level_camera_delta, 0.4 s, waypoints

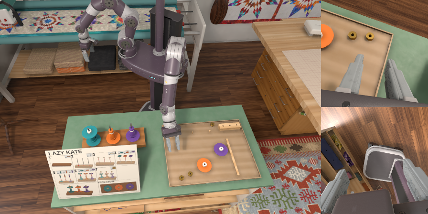R -480 991 1184, 0 100 0, 13 0 99, 94. L 98 1033 490, 18 72 -67, -96 -1 -27, 37. Base. Camera 2021, 2 80 59, 100 -2 0

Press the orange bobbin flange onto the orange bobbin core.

R500500500500500500500 L661542478500478500500 B500500500
